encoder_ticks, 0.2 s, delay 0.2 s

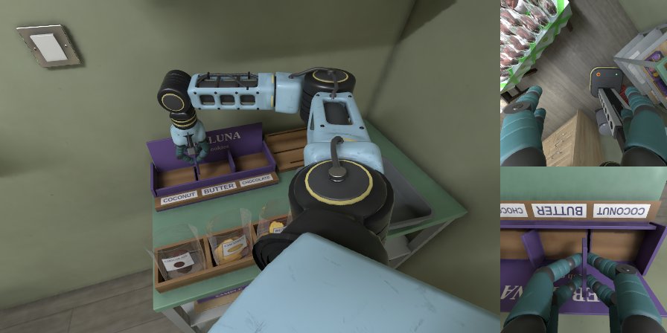R joints 75 79 -78 103 76 -86 -20, 464 -431 974, 11 -14 -98, 70 71 -3, 0, tips 19 -6 130, 19 9 131, -19 8 131, -19 -7 130. L joints 155 75 -116 117 122 -115 136, 329 319 1221, 0 0 -100, 0 -100 0, 112, tips 19 66 131, 19 -66 131, -19 -66 131, -19 66 131. Torso joints 731. Base. Head -62 46. Camera 90 -72 1433, 33 -61 -72, -88 -47 0
2902,2942,1158,3222,2918,1073,1816,0,19,-6,130,19,9,131,-19,8,131,-19,-7,130,3807,2904,726,3383,3435,739,3591,112,19,66,131,19,-66,131,-19,-66,131,-19,66,131,731,0,0,2048,1344,2570

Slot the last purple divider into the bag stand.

2874,2900,1141,3192,2888,1090,1837,0,19,17,116,19,-26,105,-19,-29,102,-19,28,104,3808,2905,726,3384,3435,739,3592,112,19,66,131,19,-66,131,-19,-66,131,-19,66,131,731,0,0,2048,1344,2570
